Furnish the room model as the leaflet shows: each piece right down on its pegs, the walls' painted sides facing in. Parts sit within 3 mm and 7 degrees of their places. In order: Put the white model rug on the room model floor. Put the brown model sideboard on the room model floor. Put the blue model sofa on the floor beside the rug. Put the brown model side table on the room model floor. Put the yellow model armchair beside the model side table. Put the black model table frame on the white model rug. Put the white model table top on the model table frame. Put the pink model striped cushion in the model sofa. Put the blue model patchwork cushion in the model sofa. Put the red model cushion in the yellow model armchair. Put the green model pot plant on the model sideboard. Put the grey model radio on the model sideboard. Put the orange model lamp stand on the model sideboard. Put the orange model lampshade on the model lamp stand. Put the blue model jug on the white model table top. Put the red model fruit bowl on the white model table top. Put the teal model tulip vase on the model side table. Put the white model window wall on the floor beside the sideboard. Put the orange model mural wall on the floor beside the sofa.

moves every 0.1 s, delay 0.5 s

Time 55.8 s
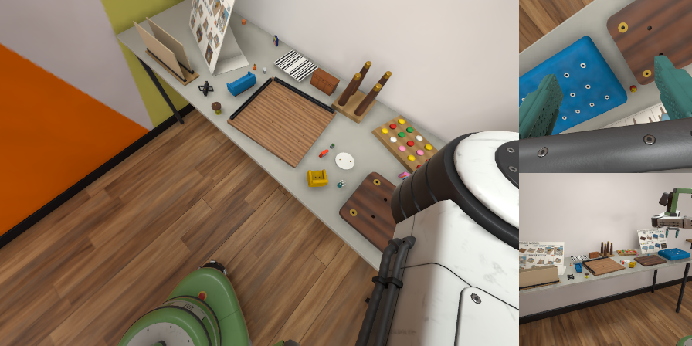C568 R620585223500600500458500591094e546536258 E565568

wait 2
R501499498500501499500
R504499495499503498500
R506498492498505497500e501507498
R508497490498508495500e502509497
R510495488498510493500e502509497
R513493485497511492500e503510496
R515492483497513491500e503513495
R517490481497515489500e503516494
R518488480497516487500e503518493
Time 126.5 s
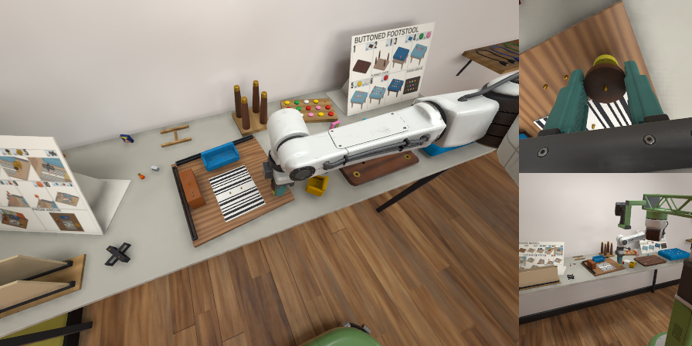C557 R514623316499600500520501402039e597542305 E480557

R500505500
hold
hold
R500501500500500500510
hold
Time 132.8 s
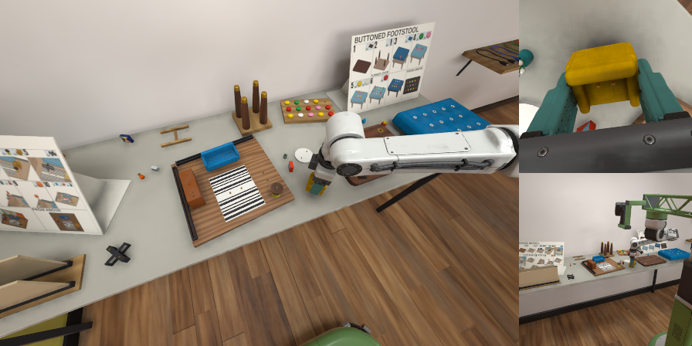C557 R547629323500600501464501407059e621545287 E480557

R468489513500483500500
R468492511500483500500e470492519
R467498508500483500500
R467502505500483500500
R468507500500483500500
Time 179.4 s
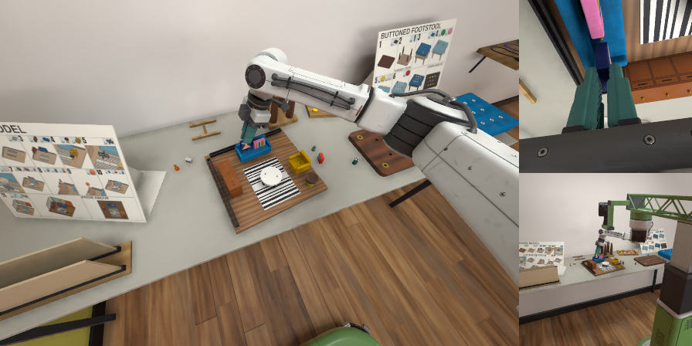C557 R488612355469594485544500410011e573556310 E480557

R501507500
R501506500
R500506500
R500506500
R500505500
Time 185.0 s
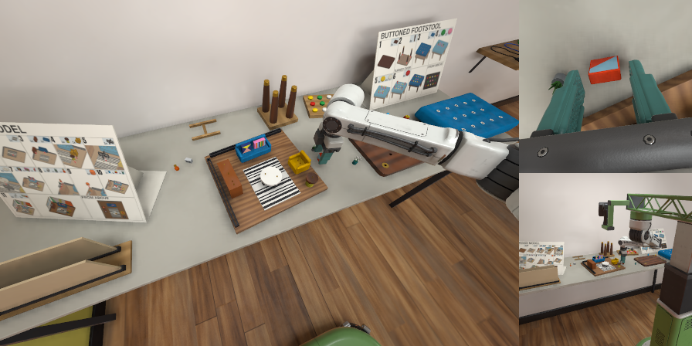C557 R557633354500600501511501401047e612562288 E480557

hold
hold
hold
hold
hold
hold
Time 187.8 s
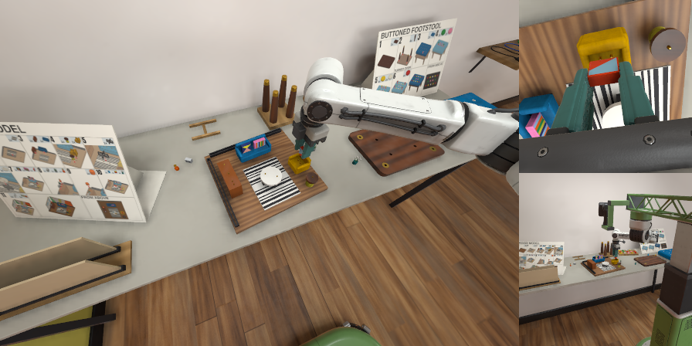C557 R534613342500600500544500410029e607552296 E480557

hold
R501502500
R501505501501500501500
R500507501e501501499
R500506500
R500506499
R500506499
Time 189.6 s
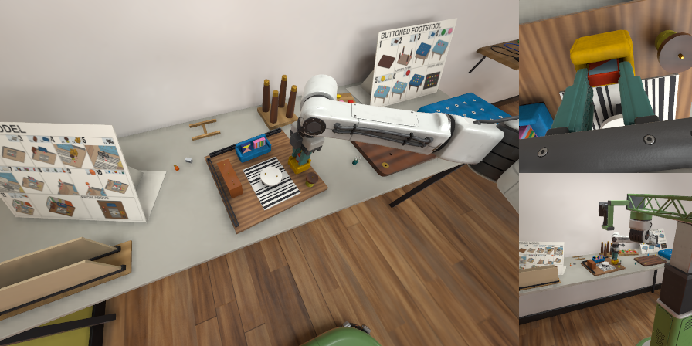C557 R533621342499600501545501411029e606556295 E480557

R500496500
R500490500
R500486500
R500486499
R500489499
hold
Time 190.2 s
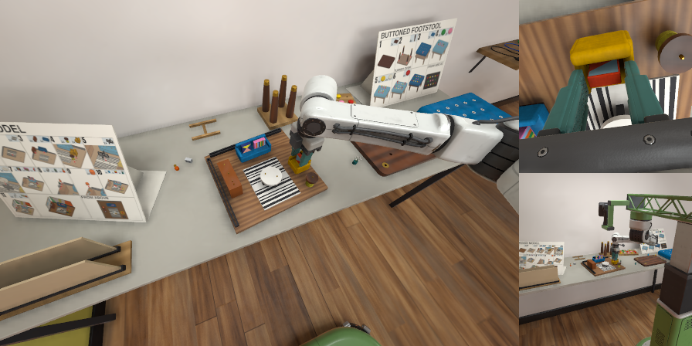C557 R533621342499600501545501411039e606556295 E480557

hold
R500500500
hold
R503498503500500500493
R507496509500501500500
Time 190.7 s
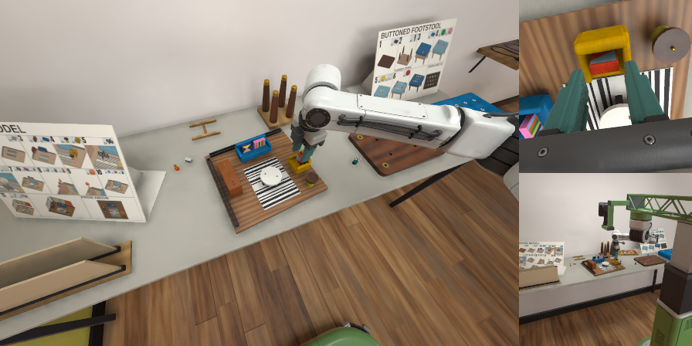C557 R533615342499600501545501411039e607553296 E480557

R515495518500502500500
R523495528500503500500
R527502535500505500500
R528515536500506499500e496499503
R526526532500505499500
R523532527500504500500
R518529520501503500500
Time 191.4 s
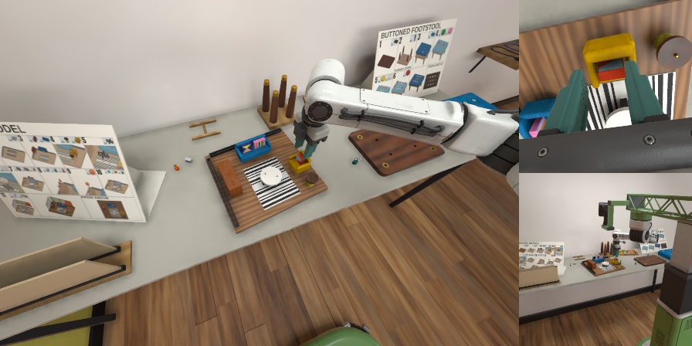C557 R537614346499600500544501410036e608552296 E480557

R512521512501502500500
R507511506
R503506503
hold
hold
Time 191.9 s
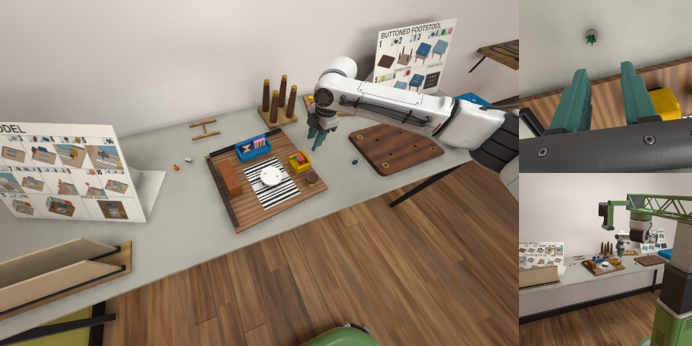C557 R551622363500600500536500407032e605553297 E480557

hold
R500505500
R500511500500500499500
R500516500
R500518501
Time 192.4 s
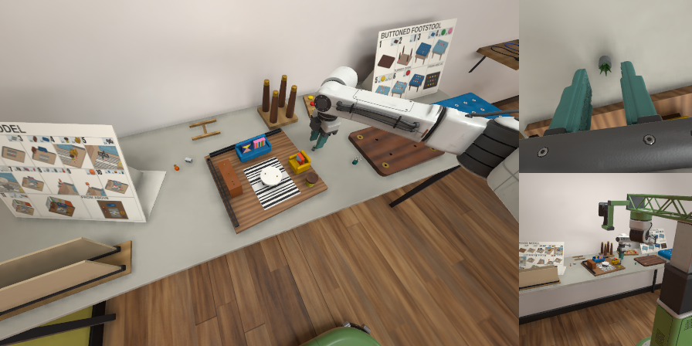C557 R554629367500600500534500406032e603556297 E480557

R500516500e496505500
R500511500
R500504500
hold
R500499500
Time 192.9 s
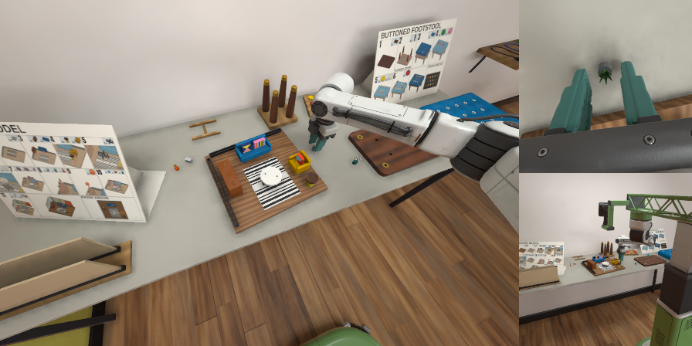C557 R554634367501600500534500406032e602558297 E480557

R501500500500500500477
hold
R500499500
hold
hold
hold
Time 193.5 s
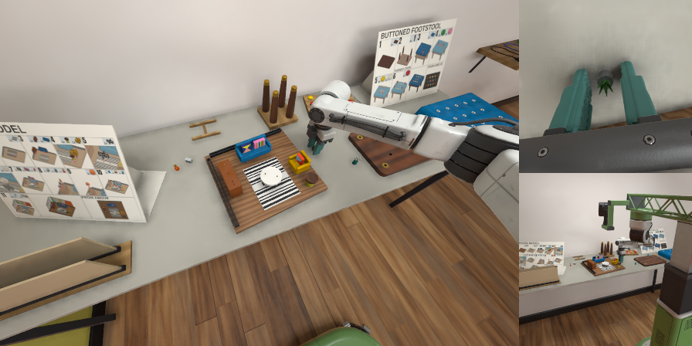C557 R554638367501600500534500406032e601560297 E480557

hold
hold
R497493500
R492486500
R479479498500499500500
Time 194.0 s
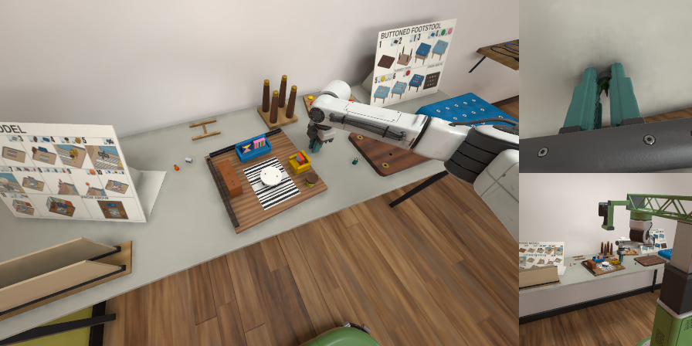C557 R554638367500600500534500406014e601560297 E480557

R467476495500498500500
R458474491500498500500e487489512
R456475487500498500500e486489512
R456477482500498500500e486492510
R456480478e485494509
R456482475499498500500
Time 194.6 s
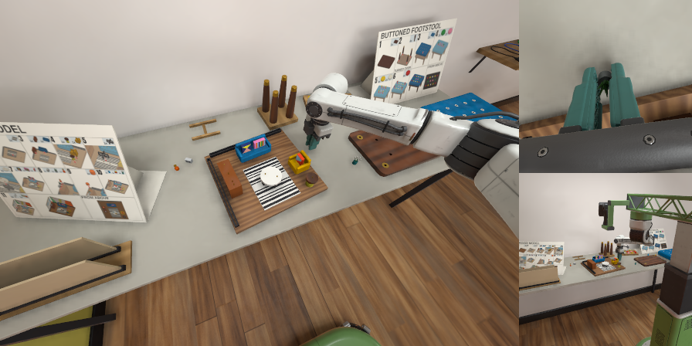C557 R548632366501600500535500406014e600558298 E480557

R456485473
R457488471500498500500
R456490470e480499508
R456491470500499501500e476498509
R456492471499498501500
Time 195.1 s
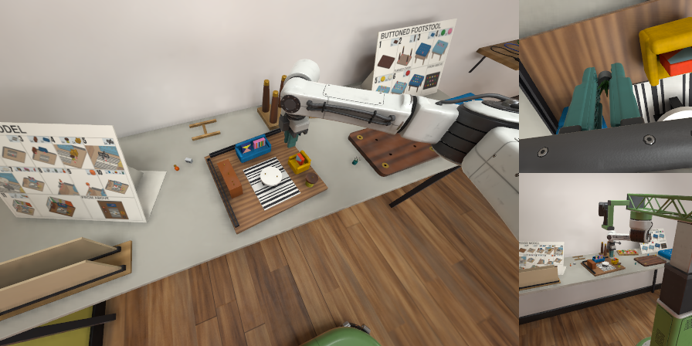C557 R525620358501600501538500408014e593554304 E480557

R456495471
R455497472500498500500
R457500474500498500500
R461502477500498500500e468501504
R472503483e477499503
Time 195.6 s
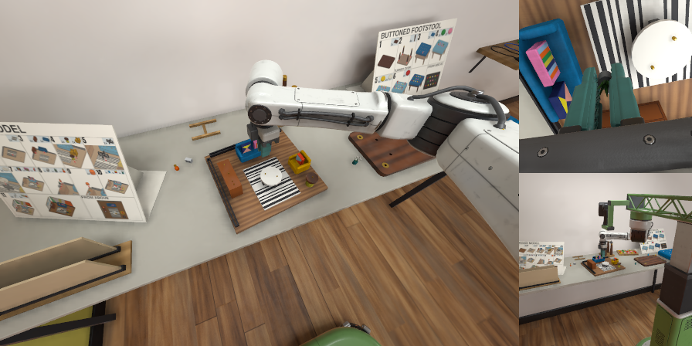C557 R501614342500600501541500409014e582553308 E480557

R483502489500499500500e486500501
R492501495
R497500498
R499500499
hold
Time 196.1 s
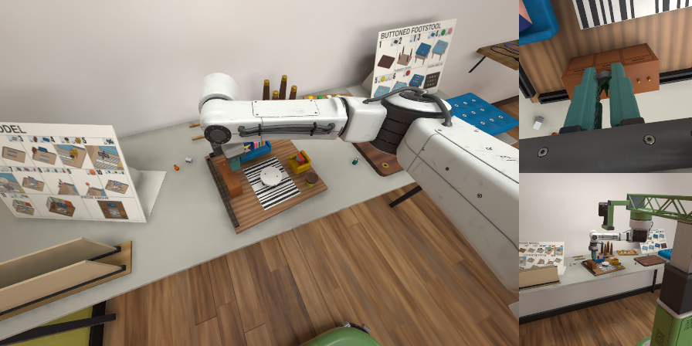C557 R479613328501600500544500410014e564554311 E480557

hold
hold
R500503500500499500500
R500505500
R501507499
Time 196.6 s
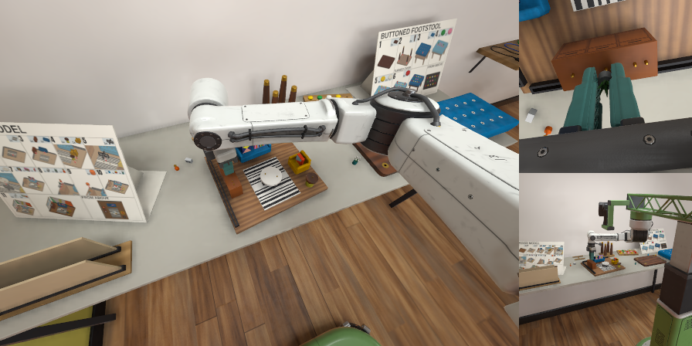C557 R476614326501600500545500410014e560555312 E480557

R501507500
R500506500
R500505500
R500504500
R500504500
hold
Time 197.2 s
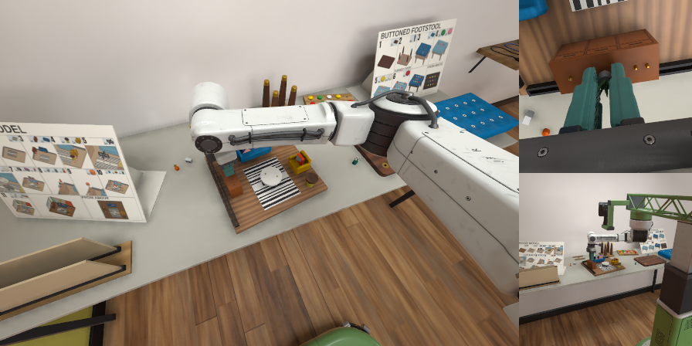C557 R476616326501600500545500411014e560556311 E480557

hold
R500501500500500500510
hold
hold
hold
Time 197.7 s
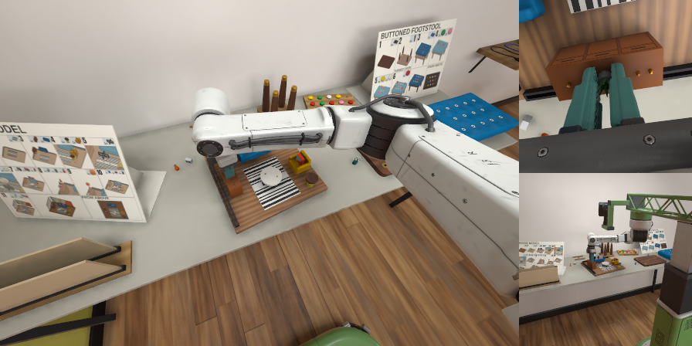C557 R476619326501600500545500411014e560557311 E480557

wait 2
R500498499
R500495499
R500490500
R500484500
R500481500
R500484500
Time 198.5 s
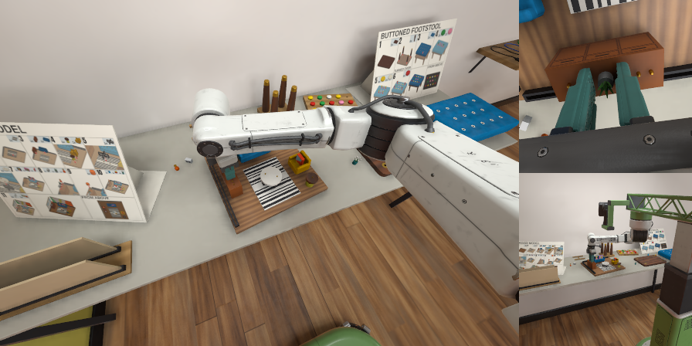C557 R476619326501600500545500411024e560557311 E480557

R500488500
hold
hold
hold
hold
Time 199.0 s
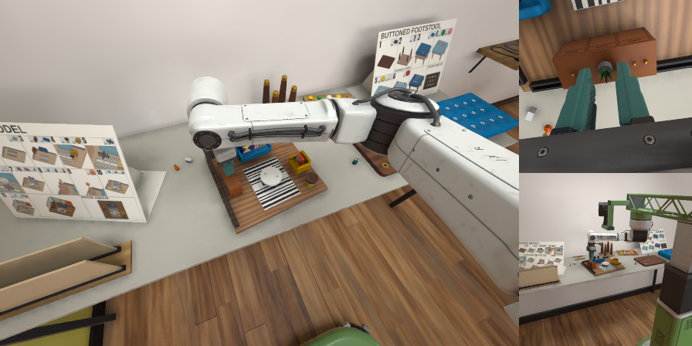C557 R476612326501600500545500411024e560555312 E480557

R494497501500496501517
R488494503500492501500
R481492505500488500500
R478491506500486500500e477486504
R480493506500487500500
R486496505501491500500
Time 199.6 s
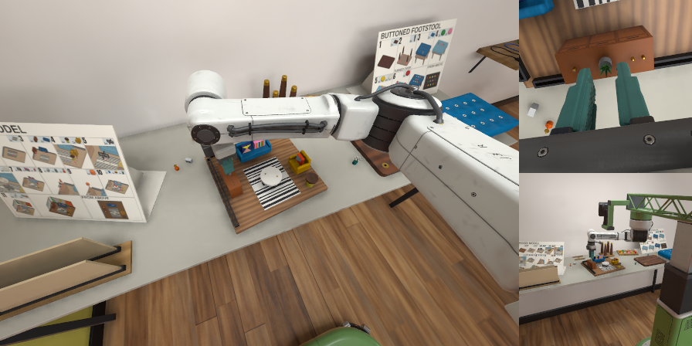C557 R476610326501600500546500411024e560553312 E480557

R492499502501495500500
R497499501
hold
hold
hold
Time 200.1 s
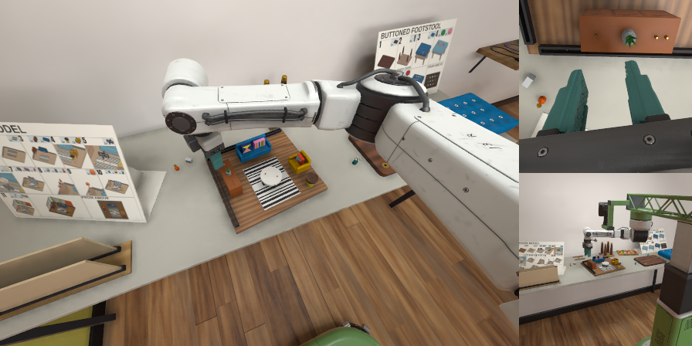C557 R466606329500600500564500423041e551548313 E480557

B505500500
B513500500
B521500500
B525500500
B526500500
B523500500
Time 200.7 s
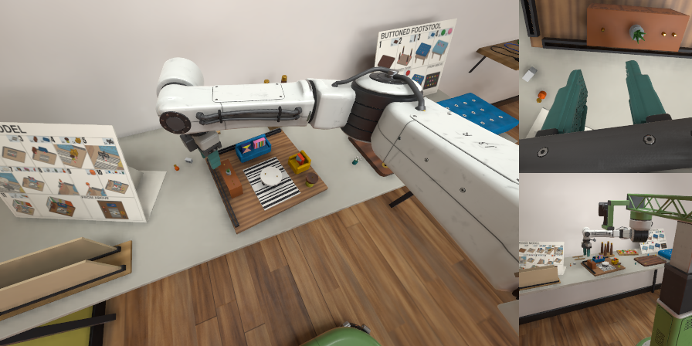C557 R464606329500600501566501425041e549548313 E480557

B517500500
B509500500
hold
hold
hold
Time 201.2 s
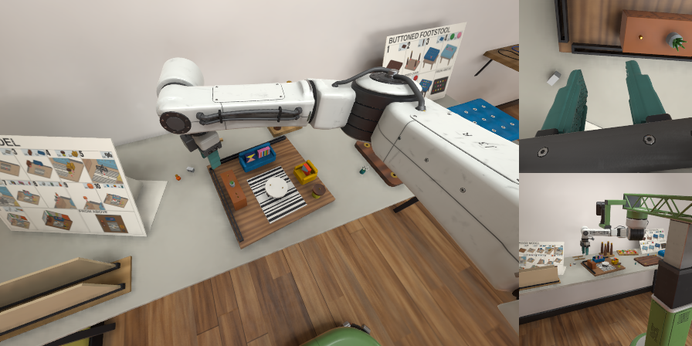C557 R464606329500600501566501425041e549548312 E480557

hold
R495504501500497500500
R490509503500493500500
R483516504500489500500
R478521506500486500500
R474524506500484500500
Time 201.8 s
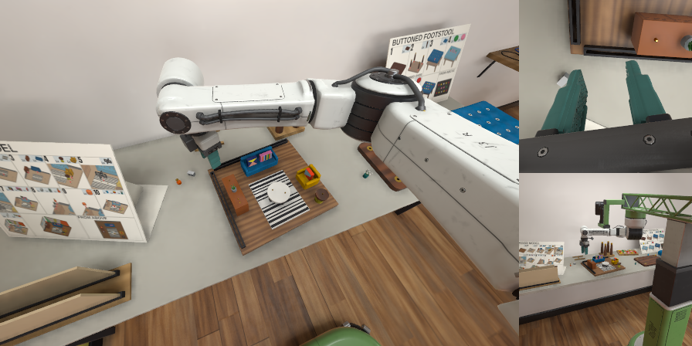C557 R464606329500600501566501425041e549548313 E480557

R474524507500484500500
R474525508500483500500
R474525509500483501500
R475524508500484501500
R477522508501485500500
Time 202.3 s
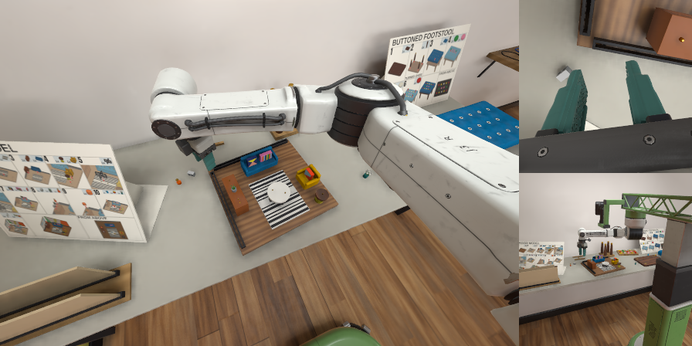C557 R458613331500600501577500436041e541550312 E480557

R482517506501488500500
R489510504500493501500
R494504502500497501500
R497502501501498500500
hold
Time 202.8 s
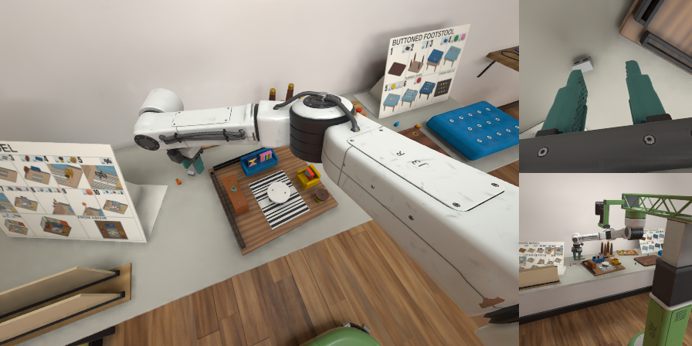C557 R444626335500600500592500462041e523553306 E480557

R500500500500500500500
hold
hold
R500506500
R501513500
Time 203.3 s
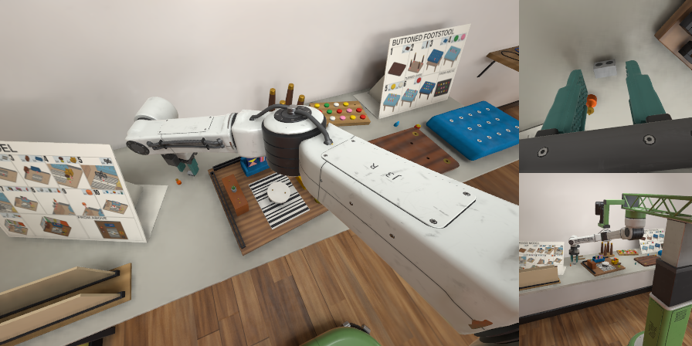C557 R438632337500600500597500474041e514554301 E480557

R501515499
R500512500e497501497
R500506500e498500499
R500501500
hold
R500499500500500500476
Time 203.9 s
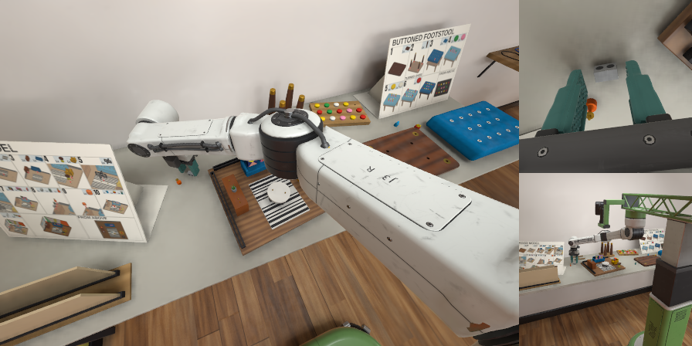C557 R438635337500600500597500474041e513556300 E480557

hold
hold
hold
hold
hold
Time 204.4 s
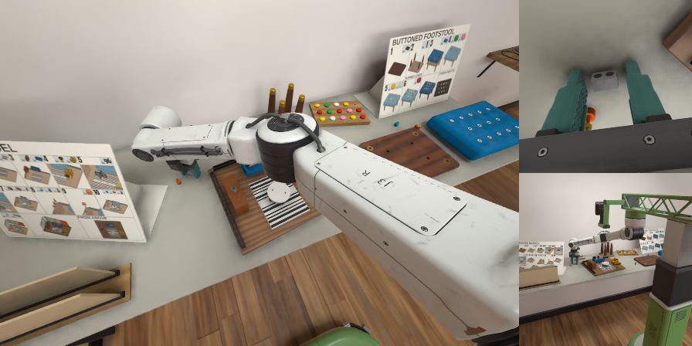C557 R438638337500600500597500474041e512557299 E480557

hold
hold
R502493498500501500490
R506486494500503500500
R514480486500508500500
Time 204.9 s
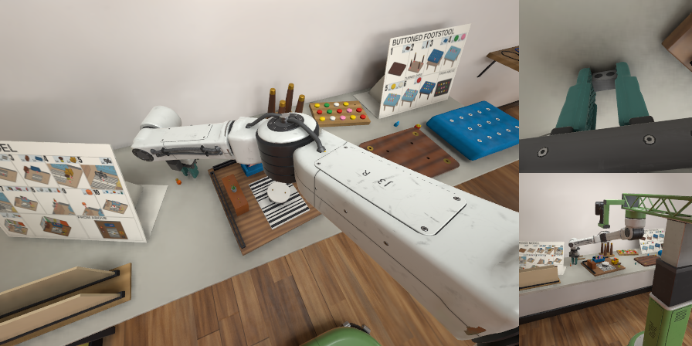C557 R438638337500600500597500474023e512557299 E480557

R523478477500513500500
R529476471500517500500e548497518
R532475467499518500500e546497515
R533475465499518500500e544500510
R534475465499518500500e540501507
R534476465499518499500
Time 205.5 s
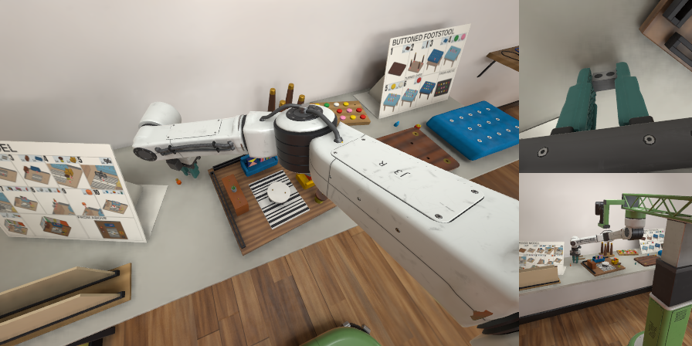C557 R442631333500600501594500466023e519556303 E480557

R535477466499518499500
R537478467499518499500
R539481470499519500500
R539490479499518500500e536506496
R537501489499517499500e535507494
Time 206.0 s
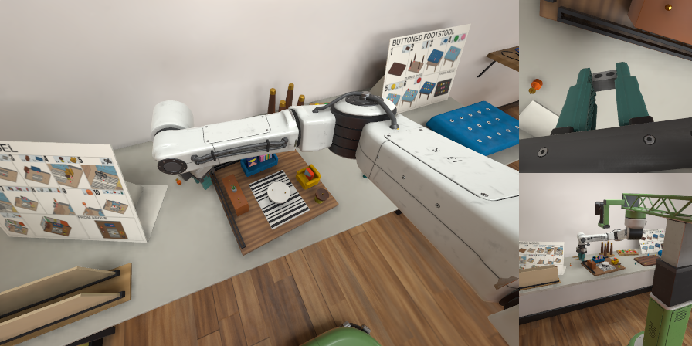C557 R459618316499600501578502438023e544555311 E480557

R527508498499513499500e525508494
R515510503499507499500
R506507504500503500500
R502504503500501500500
hold
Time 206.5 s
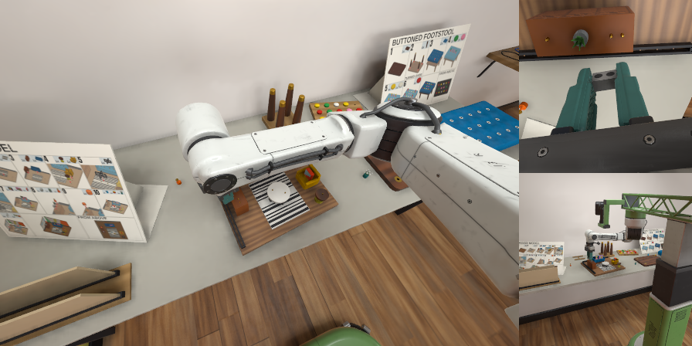C557 R479610302499600501554501416023e563558310 E480557

hold
hold
R501503499
R502506499
R501507499
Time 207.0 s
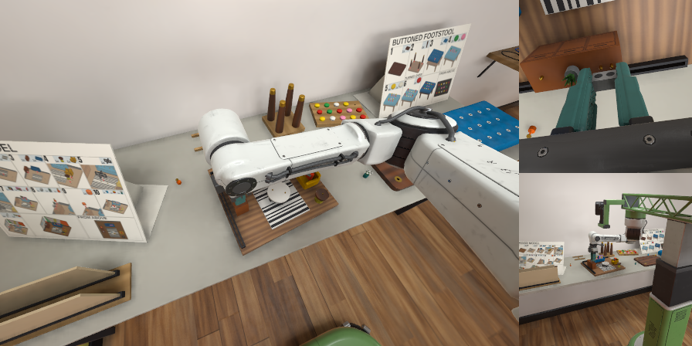C557 R485613303500600500545500411023e571561308 E480557

R500506500
R500506500
R501506500
R500505500
R500504500
hold
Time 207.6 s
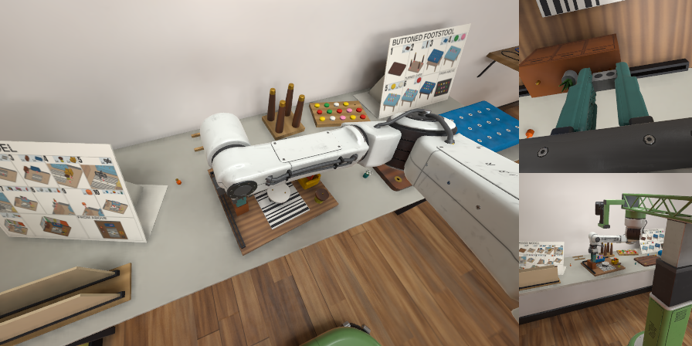C557 R486615302500600500545500411023e571562308 E480557

hold
R500501500500500500510
R500501500500500500508
hold
hold
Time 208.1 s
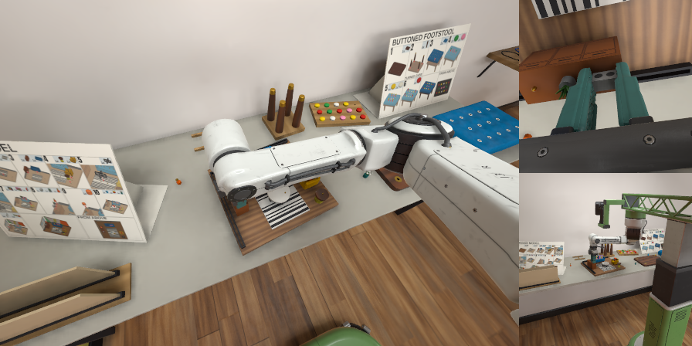C557 R486618302500600500545500411023e571563307 E480557

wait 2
R500495500
R500487500
R500482500
R500482499
R500486499
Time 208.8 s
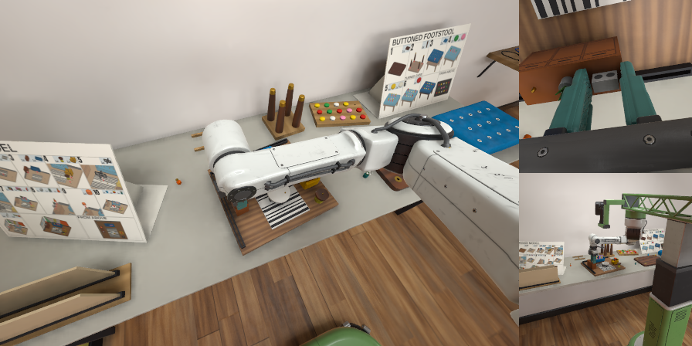C557 R486619302500600500545500411031e571564307 E480557

hold
R500498500
hold
hold
R494497503
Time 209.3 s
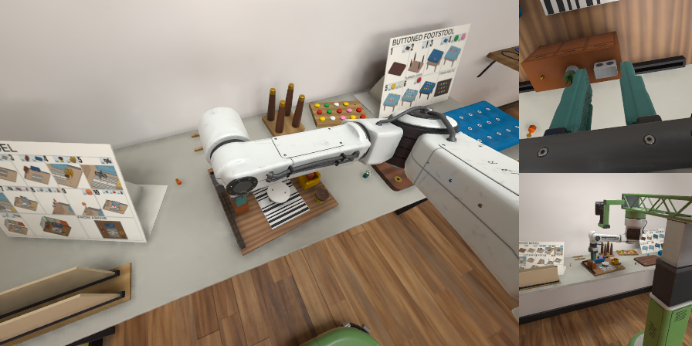C557 R486612302500600500545500411031e571561308 E480557

R486494506500501500500
R475493510500501501500
R466493514499501502500
R459499517499502503500e466494504
R456505519498502504500e465496502
R456511519498503505500
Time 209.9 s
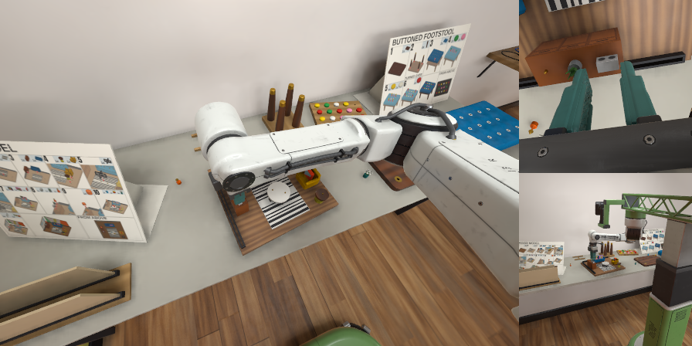C557 R484610303500600500545500411031e570560309 E480557

R456515519498504506500
R457519519498504506500
R458520519498503506500
R459521519499503506500
R459521519499503505500
